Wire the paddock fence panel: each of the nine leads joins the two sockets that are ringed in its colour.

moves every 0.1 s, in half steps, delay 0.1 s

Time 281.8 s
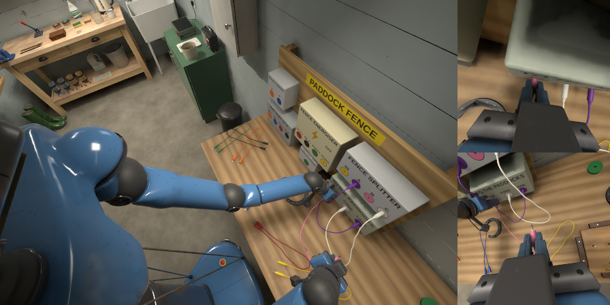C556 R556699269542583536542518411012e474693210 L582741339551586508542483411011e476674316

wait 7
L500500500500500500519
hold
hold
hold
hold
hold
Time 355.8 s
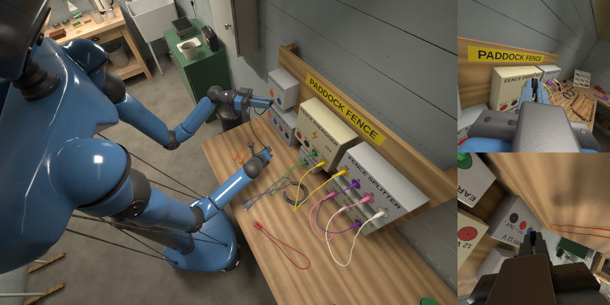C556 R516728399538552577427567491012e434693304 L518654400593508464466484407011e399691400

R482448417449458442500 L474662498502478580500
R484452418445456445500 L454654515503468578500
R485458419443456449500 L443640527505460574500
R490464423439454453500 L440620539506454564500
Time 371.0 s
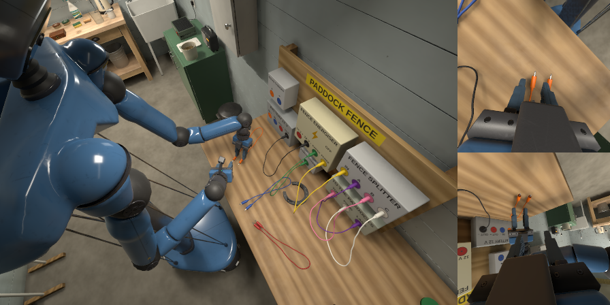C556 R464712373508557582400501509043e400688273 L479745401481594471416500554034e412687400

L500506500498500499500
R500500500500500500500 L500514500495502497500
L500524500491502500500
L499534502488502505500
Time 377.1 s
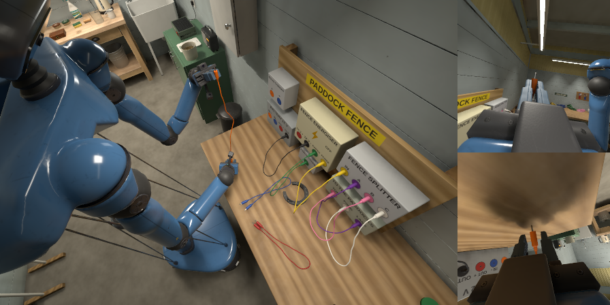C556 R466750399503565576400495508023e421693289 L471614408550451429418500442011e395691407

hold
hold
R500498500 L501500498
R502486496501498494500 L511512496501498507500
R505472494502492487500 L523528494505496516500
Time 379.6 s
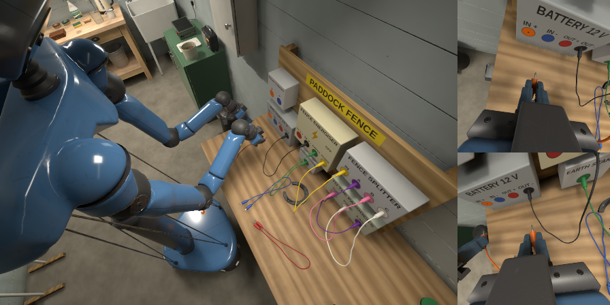C556 R511715408539585535543516411012e444687323 L497726448550586508542484411011e398691403

R541526570 L542548546
R534520553 L536536536
R523514534 L528524525
R515508519502502501500 L517514515
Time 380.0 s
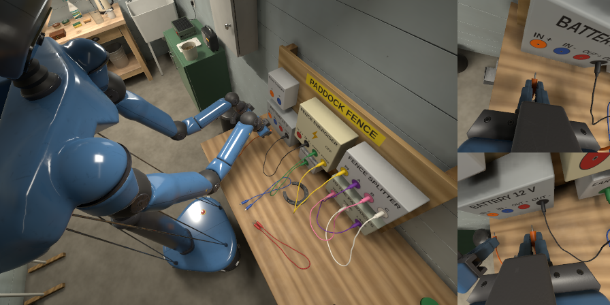C556 R521720423540585535543517411012e453678336 L506737458551586507542483411011e409686411

R507504508 L508504506501500498500
hold
hold
hold
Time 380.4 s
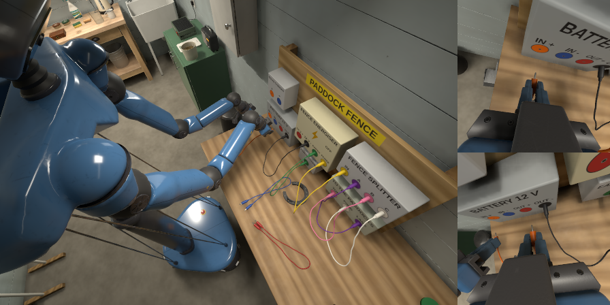C556 R522721424540585535542517411012e454677338 L508738459551586508542483411011e410686412

L521500508499500497500
L540500518
L545498521
L538498517
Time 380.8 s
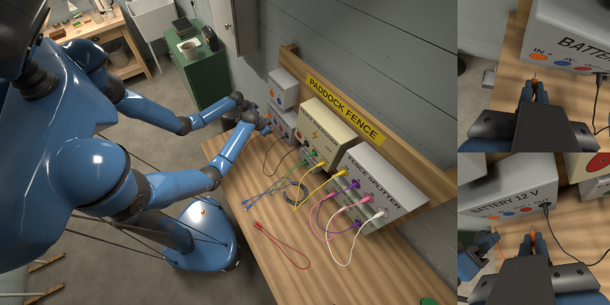C556 R521721424540585535542517411012e453678337 L513738461552585507542482411011e414684414

L529498513
L524498510
L518498509
L514496507
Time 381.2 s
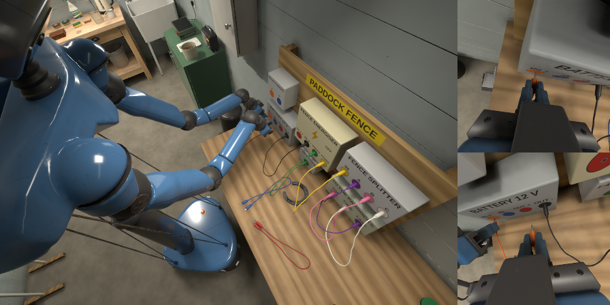C556 R522721424540585535542517411012e453678338 L520738464552585507542482411011e421679418

L515496505501500498500
L517496506502500496500
L519494507
L521492508503500495500
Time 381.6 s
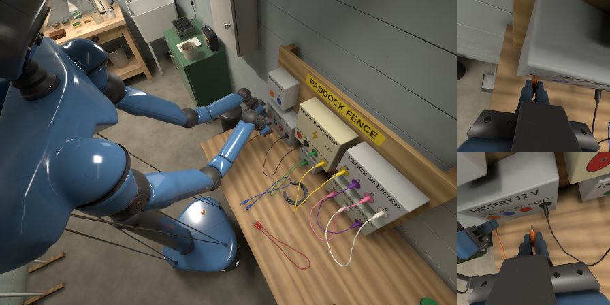C556 R521721424540585535542517411012e453678338 L522738466552585507542482411011e423677420

L524492510
L526490511504500493500
hold
hold
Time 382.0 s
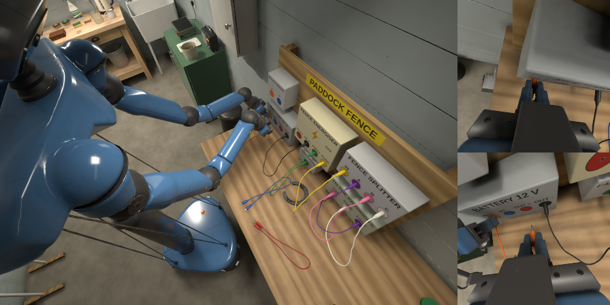C556 R520720424540585535542517411012e453678338 L522738466552585507542482411011e425675421

L514494507503500495500
L507496504502500496500
L505496503
L506496501
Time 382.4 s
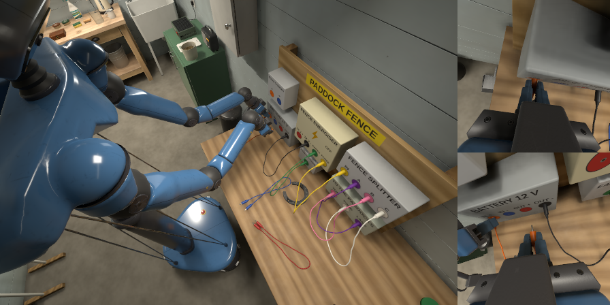C556 R521721424540585535542517411012e453678337 L522738466552585507542482411011e425676420

hold
L508496502501500498500
hold
hold
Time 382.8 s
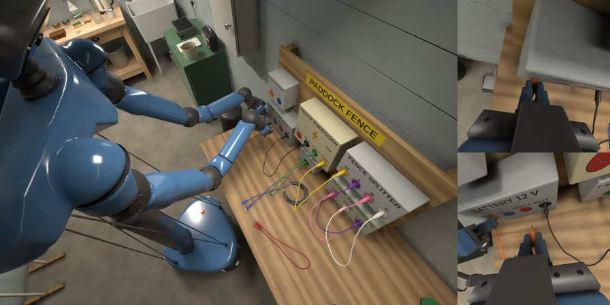C556 R521721424540585535542517411012e454678338 L522738466552585508542483411011e425676420

L502500501500500500500
hold
hold
hold
L500500500
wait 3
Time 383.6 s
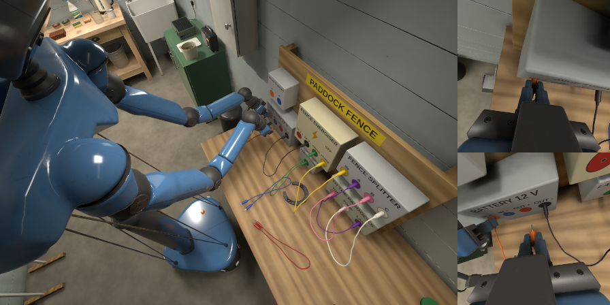C556 R522721424540585535542517411012e453678337 L522738466552585507542483411011e424676420

L500500500500500500519
hold
hold
hold
hold
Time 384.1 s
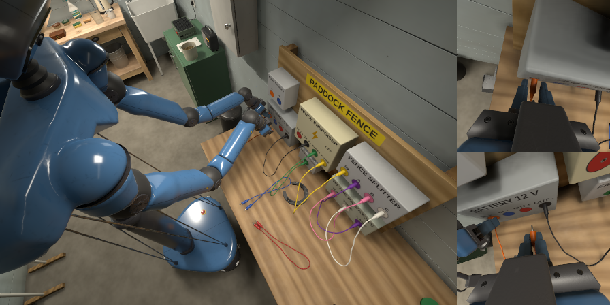C556 R522721424540585535542517411012e453678337 L522738466552585507542483411030e424676420

hold
hold
L498492499
L494484499501500498500
L481470497502500496500
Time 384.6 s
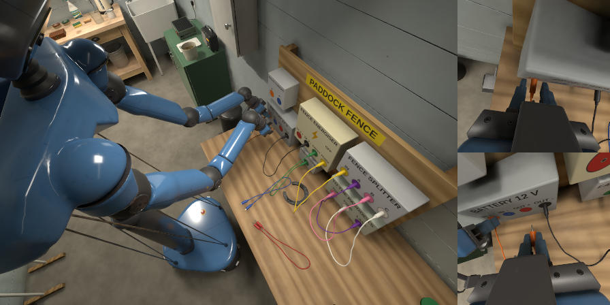C556 R522721424540585535542517411012e453678338 L522736466552585508542483411030e424676420

L465456493
R496494503503500499500 L448452487502498496500
R492488507506502501500 L438456482505498491500
R485480517511502501500 L428462479506498488500
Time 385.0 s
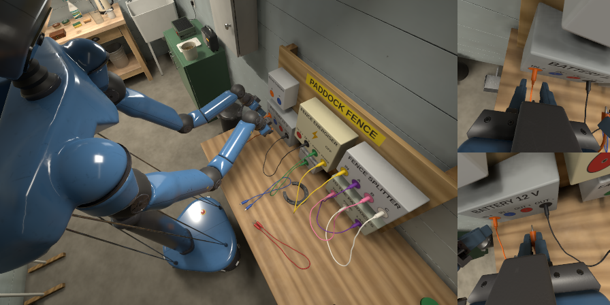C556 R521720425540584536542519411012e453678337 L514728464555583510542483411030e416682416

R479470528515500501500 L419464479508498488500
R474458538517498502500 L406462486507496490500
R467448546519498503500 L395458494506496492500
R465440556522498505500 L389454506506496496500
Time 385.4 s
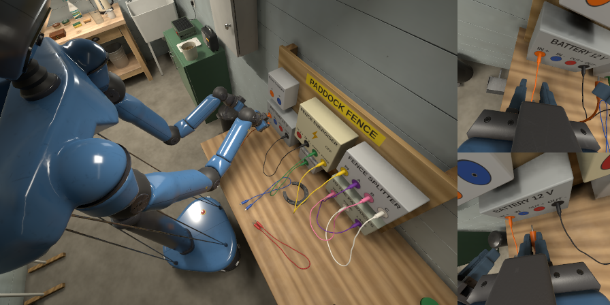C556 R516713431539580546542529414012e452678338 L495719460561578515543484411030e398690406

R466438563522496505500 L386452516504496500500
R471440566519496507500 L386454530503494504500
R479444563514498507500 L388456539501494507500
R489454557511500510500 L398464547495498513500
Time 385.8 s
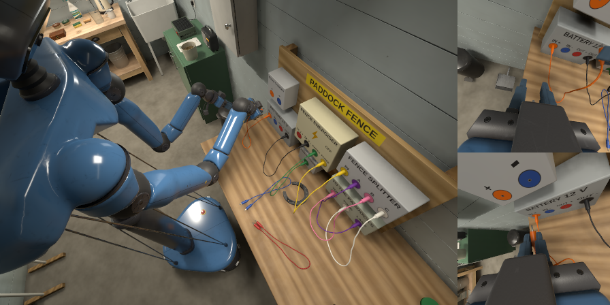C556 R509700445534574558542543420012e451675342 L470709465560578520546487412030e385693399

R495466549508500511500 L408474549491504518500
R504478536504502509500 L429486542489510517500
R509488522501502507500 L456494529488512514500
R506494510 L478498516492508512500
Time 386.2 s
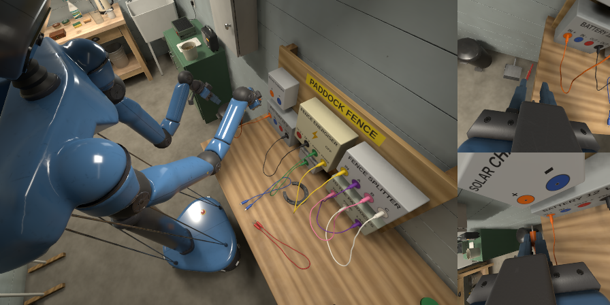C556 R509693455530574561538550422012e454669350 L452704474552585513544487411030e386693404

hold
R501498498
L498498499500500500500
hold
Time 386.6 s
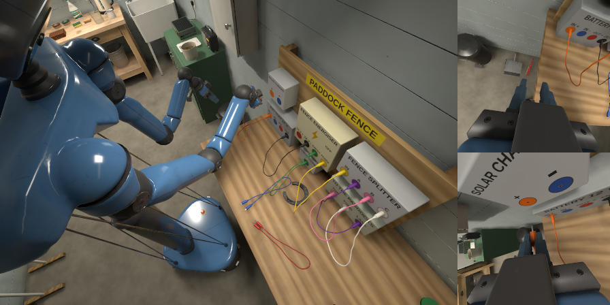C556 R510693456529574561537550422012e455667351 L450704475549587509542486410030e388692409

hold
R518502509500502500500
R536502518
R542500519
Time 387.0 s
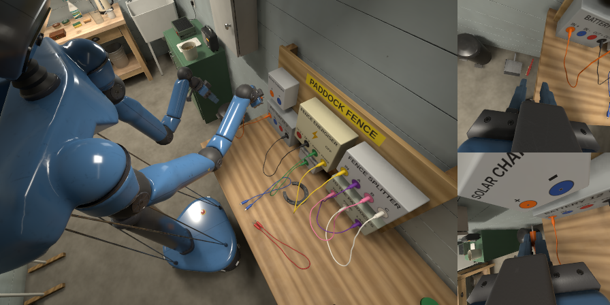C556 R512693457529574561536550421012e456666352 L450704475549587509542486410030e388692409

R538500517
R529498513
R521498508
R512498506
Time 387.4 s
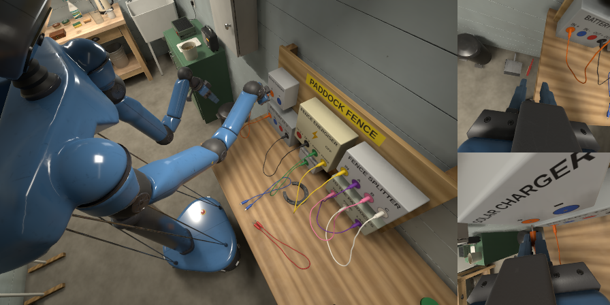C556 R520693461529574561536550421012e461659356 L450704475549587509542486410030e388692409

R511498505
hold
hold
hold
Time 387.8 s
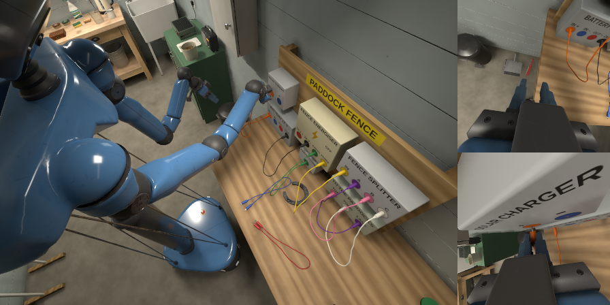C556 R521693461529574561536550422012e463656358 L450704475549587509542486410030e388692409

hold
R510500503
R518500505
R521500506501502498500
R526500506
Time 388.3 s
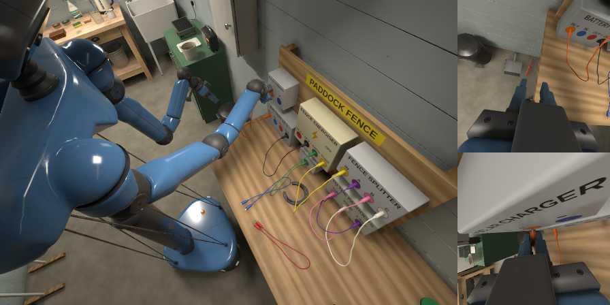C556 R523693462529574561537550422012e464654358 L450703475549587509542486410030e388692409

R529500508502502496500
R536498509503504495500
hold
hold
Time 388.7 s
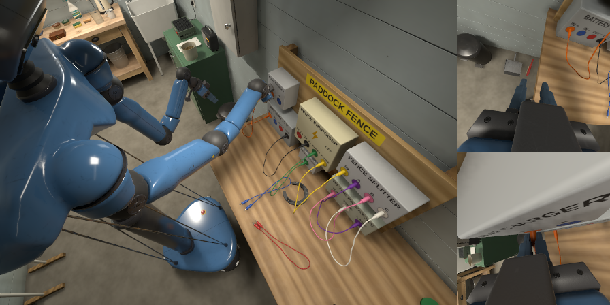C556 R524693463529574561537550421012e465651360 L449703475549587509542486410030e387692409

R516500504504502497500
R508500502503502499500
R506500501
hold
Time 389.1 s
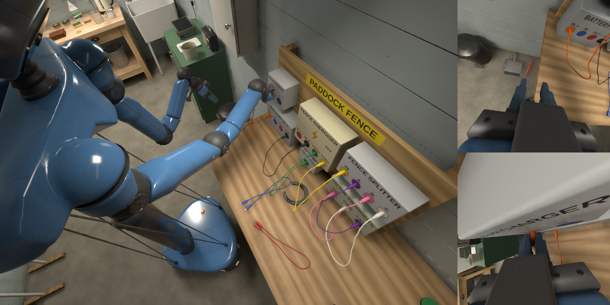C556 R524693463529574561537550422012e465652359 L450704475549587509542486410030e388692409

hold
hold
R502500501500500500500
hold
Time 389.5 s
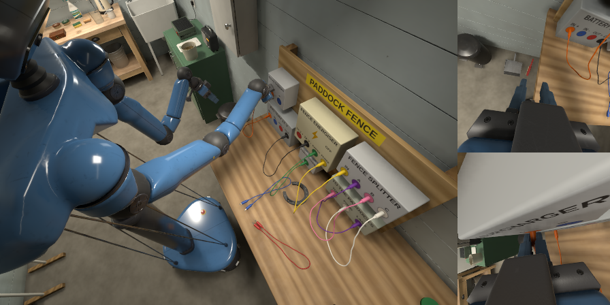C556 R524693463529574561537551422012e465652359 L450703475549587509542486410030e388692409

hold
hold
R500500500
hold
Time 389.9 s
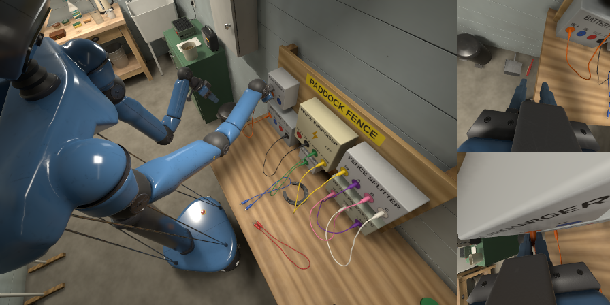C556 R524693463529574561537551422012e465653359 L450703475549587509542486410030e388692409

hold
hold
R498500499500500500519
hold
hold
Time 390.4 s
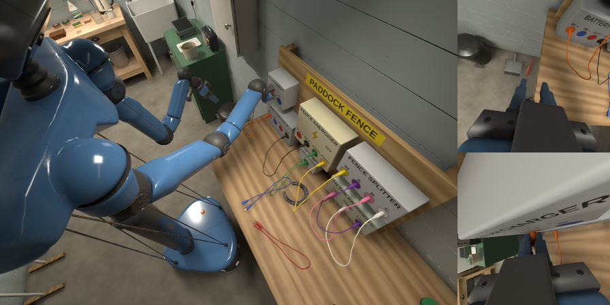C556 R524693463529574561537551422012e465653359 L450704475549587509542486410030e388692409

hold
R500498500
R500498500
hold
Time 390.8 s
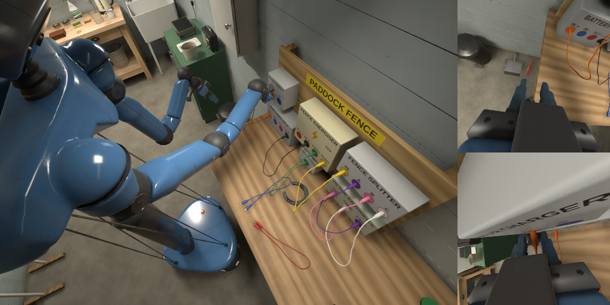C556 R524693463529574561537551422031e465653359 L450704475549587509542486410030e388692409

R500496496 L500500496496492498500
R500490491 L500500491492482494500
R492478480501502498500 L501502476484464487500
R481464468501502498495 L502502456476446481512
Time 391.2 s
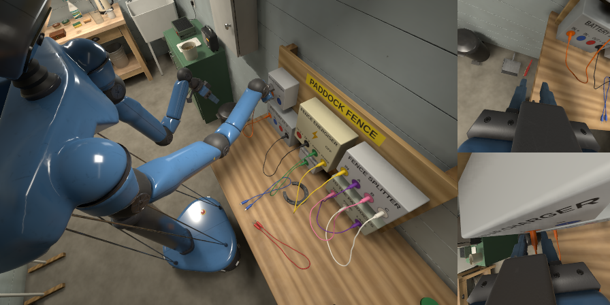C556 R524692461529574561536550422031e465654358 L450704474551586510550480416030e387692407

R468460461504500497500 L505500428466438474500
R459462457507498495500 L506500400459436470500
R448470451512496490500 L513496381454442472500
R445478445514494489500 L522486372452452471500
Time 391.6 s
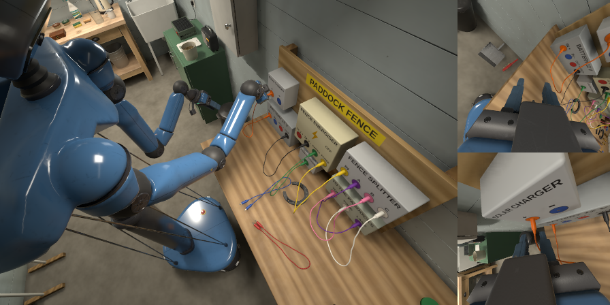C556 R516684453531570564538552424026e459665351 L452704456561578514574450455042e378694391

R445488432513494488500 L523486370452462476500
R446496416509496487500 L518494368451472482500
R454504400502498487500 L507508367449480490500
R461510386496498489500 L495522365450486497500
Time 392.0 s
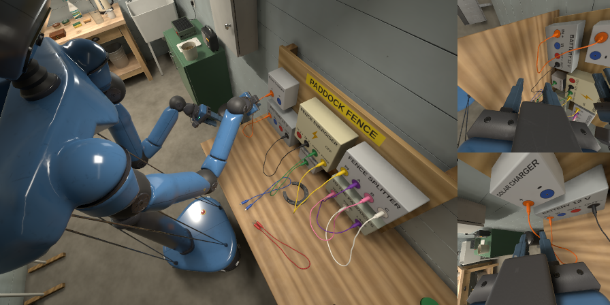C556 R505681436535562571546554430026e449680336 L456702428570571505572430498042e362691376

R471518375491500491500 L492524361448492501500
R481524369487502491500 L496520361447494502500
R493530368481504493500 L502514364446492504500
R502536369479506496500 L505512366444492508500
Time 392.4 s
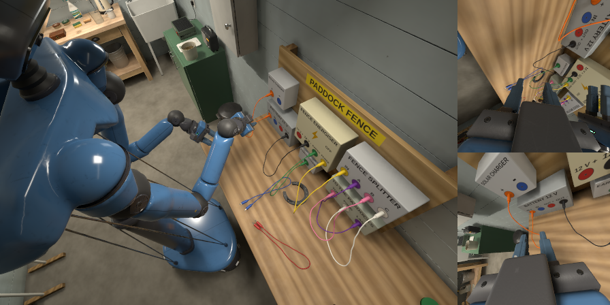C556 R499685408540564566549546426026e439690317 L455707398570570483571436530042e345686376

R507540367476508499500 L507514371440488512500
R512544367472510502500 L507514380435482517500
R515548373468510506500 L504514399435476521500
R517552383464508509500 L504514421436470524500
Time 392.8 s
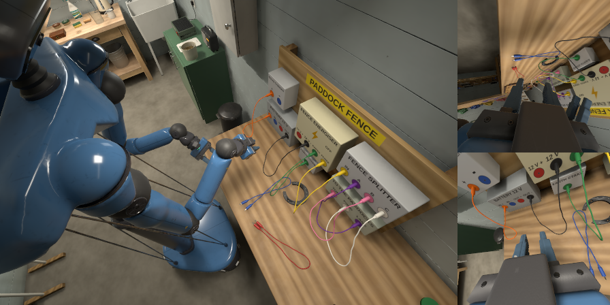C556 R501694380543575550545531416026e431693302 L456709371567563461570464562042e338684389

R514546406466504510500 L504512448446470522500
R510534436472500511500 L502508474462476517500
R508520466483498507500 L501506489479486510500
R504508488
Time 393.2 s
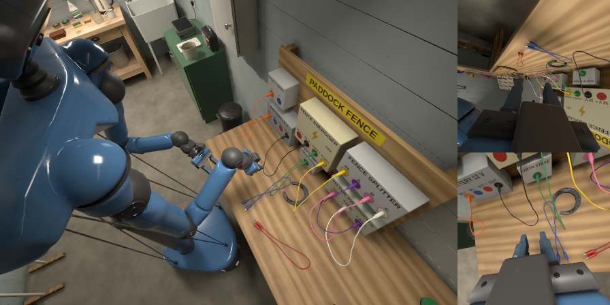C556 R503702362538586532542515410026e429693299 L457712362567558453558499582042e338684395

hold
hold
R500500500 B500499500
B500492500
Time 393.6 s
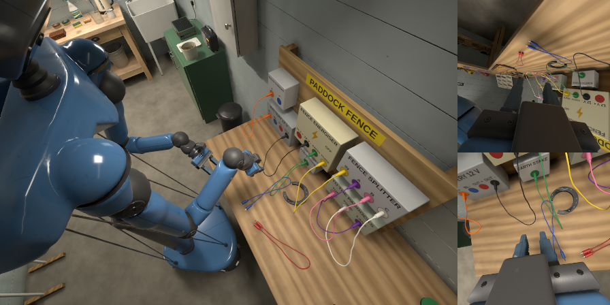C556 R503703361538587531542514410026e429693299 L457712361567557453557500582042e338684396

L500500500 B500480500
B499467500
B499458500
B499455500
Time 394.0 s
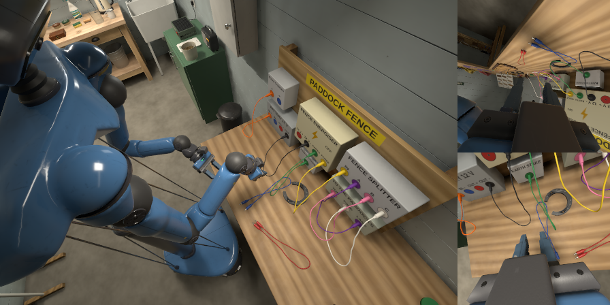C556 R507703354538587530542513410026e432693292 L461712354567557453557501582042e341684389

B499456500
B499462500
B500473500
B500486500
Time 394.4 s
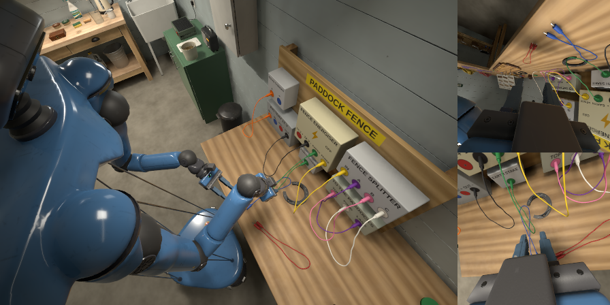C556 R516703334538587532542515410026e440693274 L469712334567558453557500582042e349684371

hold
hold
hold
hold
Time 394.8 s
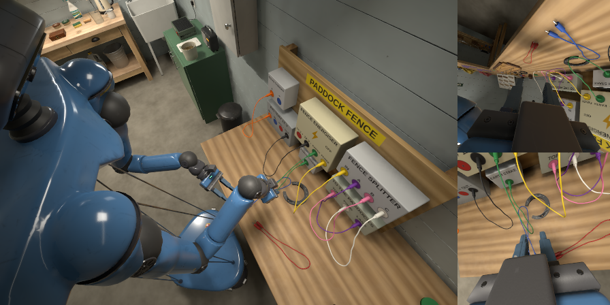C556 R516703334538587531542514410026e442693271 L469712334567557453557500582042e351684368

hold
hold
hold
hold
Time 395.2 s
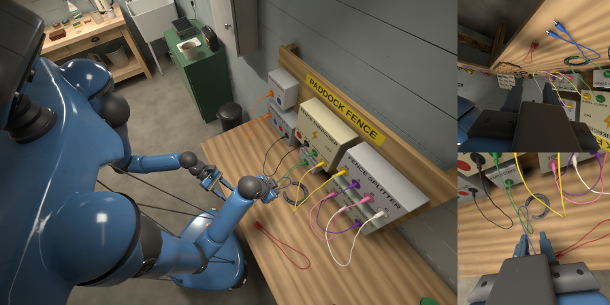C556 R516703333538587531542514410026e442693271 L470712333567557453557500582042e350684368

hold
hold
R498500499496488498500
R496504494491474495500
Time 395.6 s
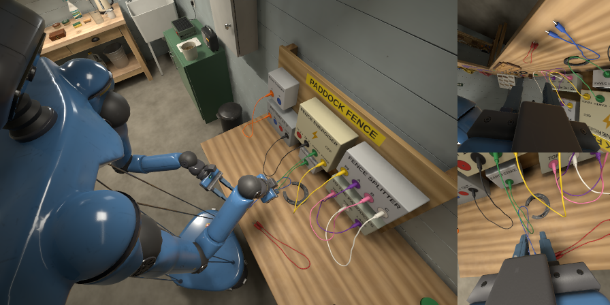C556 R516703334538587531543513411026e442693271 L469712334567557453557500582042e351684368

R491510487484454492500
R485516481478436491500
R477524475475426492500
R468534466475422492500
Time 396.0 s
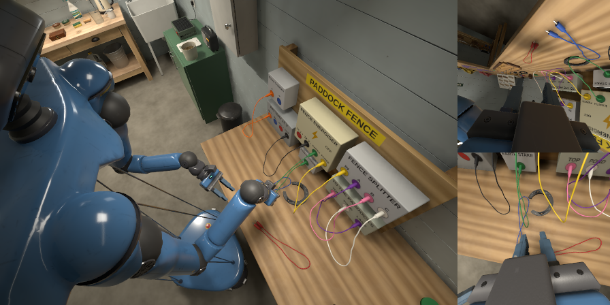C556 R513706330530589533574499433026e441694270 L470712333567557453557500582042e351684368

R463546459479420494500
R461554453480420499500
R459560452483422503500
R458566454488422505500
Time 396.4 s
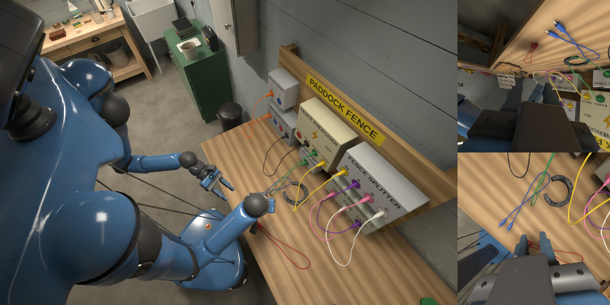C556 R505716321513594532599490488026e435694266 L469712334567557453557500582042e351684368

R463574459494422508500
R467580463499424511500
R474580471506428514500
R481574479510434516500
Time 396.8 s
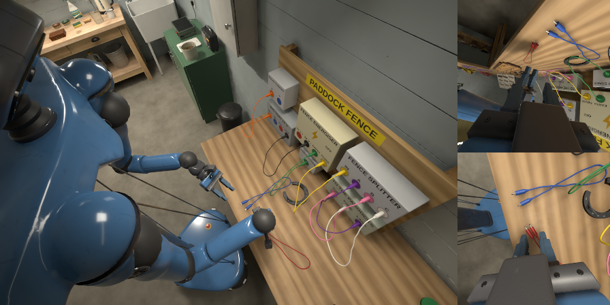C556 R497733312488595530590497544026e432694265 L469712334567557453557500582042e351684368

R489554486511450514500
R496534494509470509500
R499516497505486503500
hold
